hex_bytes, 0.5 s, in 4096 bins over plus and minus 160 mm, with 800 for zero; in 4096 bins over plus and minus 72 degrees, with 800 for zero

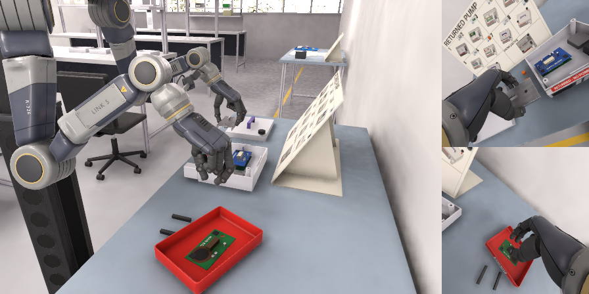R -16 309 533, 0 100 0, 94 0 -33, 16, tips 15 31 124, 24 62 126, 6 62 125, -10 40 66, -22 39 60. L 29 344 983, 0 100 0, -95 0 31, 52, tips 15 -14 125, 24 -81 126, 6 -81 126, -10 -42 56, -22 -42 51. Base. Camera 447, 0 42 91, 100 -1 0

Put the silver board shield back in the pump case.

801803801800800800D53800800800800800800800800800800800800800800800CB55257D88017FA8149D28008008008008008008008008007F47F27F4800800800800800800
